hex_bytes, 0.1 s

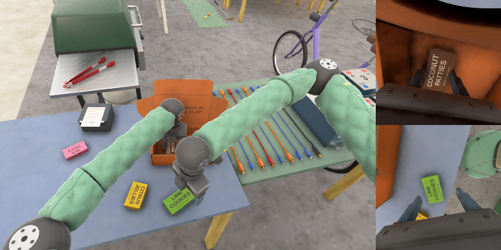R 34 653 300, 0 100 0, 63 0 -78, 84. L -32 740 536, 0 100 0, 100 0 5, 54. Base. Camera 759, 4 75 66, 100 -5 0

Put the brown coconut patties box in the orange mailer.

7DD7CC86F8008008003CB80080080080080080087C800800800
